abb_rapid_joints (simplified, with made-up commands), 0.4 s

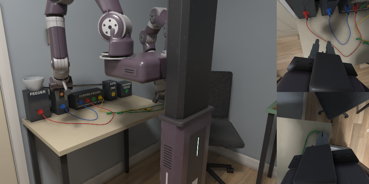R joints 15 63 56 96 33 -59 34, 222 -341 21, 15 -53 -84, -95 -30 1, 2. L joints 31 21 62 98 -49 -36 -1, 395 274 164, 54 -19 -82, -33 -94 0, 27. Torso joints 802. Base. Camera -561 684 455, 69 -68 -26, -70 -71 0
T_ROB_R: MoveAbsJ [15.4,63.3,56.3,96.4,32.8,-59.4,34.2], v10, fine, tool0;
T_ROB_R: g_MoveTo 2.4;
T_ROB_L: MoveAbsJ [30.9,20.6,62.3,97.9,-49.4,-35.6,-1.1], v10, fine, tool0;
T_ROB_L: g_MoveTo 26.5;
Set_torso [801.7];
Set_base [0.0,0.0,0.0];

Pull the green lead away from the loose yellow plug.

T_ROB_R: MoveAbsJ [15.4,63.4,56.3,96.3,32.8,-59.4,34.2], v10, fine, tool0;
T_ROB_R: g_MoveTo 31.5;
Set_base [-0.1,0.0,0.0];
